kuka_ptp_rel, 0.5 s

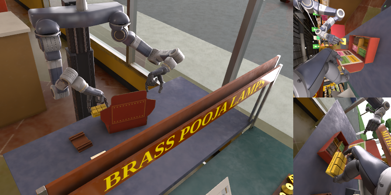R joints 0 12 -6 120 37 -100 -70, 404 -72 132, 38 1 -93, 7 100 4, 58, tips 15 -2 125, 15 97 126, 7 45 63, -10 42 56, -22 42 51. L joints 63 57 -57 88 105 -92 -117, 491 223 215, 57 -39 -72, 53 85 -4, 35, tips 15 -12 125, 15 -81 126, 6 -44 75, -10 -40 66, -22 -39 60. Torso joints 585. Base. Camera 1360 -401 963, -66 45 -60, 51 86 7

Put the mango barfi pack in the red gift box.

R: PTP_REL {A1 -14.59, A2 4.24, A3 -10.30, A4 -6.51, A5 -12.93, A6 13.64, A7 19.14}
R: GRIP(42.5)
